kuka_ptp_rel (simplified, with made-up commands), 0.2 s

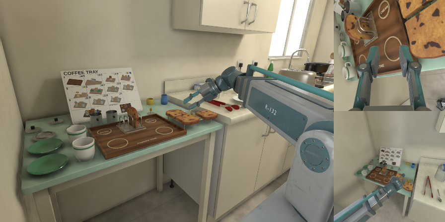R joints 29 95 33 33 48 -72 -4, 657 -160 141, 66 43 -61, -23 -66 -71, 32. Torso joints 616. Base. Camera 20 427 398, 77 -55 -33, -58 -82 1

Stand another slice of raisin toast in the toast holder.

PTP_REL {A1 6.31, A2 -5.34, A3 12.5, A4 12.6, A5 9.42, A6 -7.49, A7 -2.30}
GRIP(32.0)
